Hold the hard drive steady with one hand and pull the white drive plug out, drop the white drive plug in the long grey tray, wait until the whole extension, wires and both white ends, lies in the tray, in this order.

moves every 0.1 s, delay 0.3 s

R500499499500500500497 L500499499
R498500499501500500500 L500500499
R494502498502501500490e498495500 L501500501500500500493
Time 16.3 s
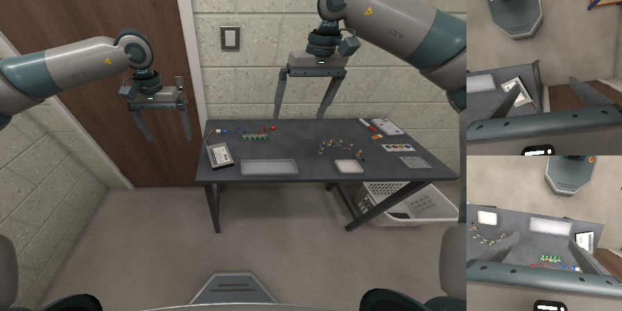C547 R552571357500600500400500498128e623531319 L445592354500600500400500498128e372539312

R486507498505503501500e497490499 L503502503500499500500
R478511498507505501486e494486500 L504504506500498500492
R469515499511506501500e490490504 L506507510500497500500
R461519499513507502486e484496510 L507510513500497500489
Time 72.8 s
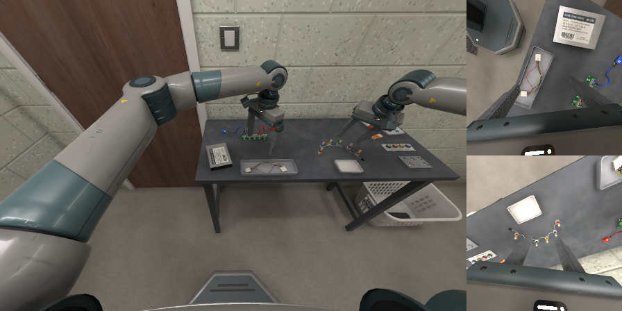C547 R624610377505594534414487549063e657536278 L529612370500600500445500584128e450548338

done
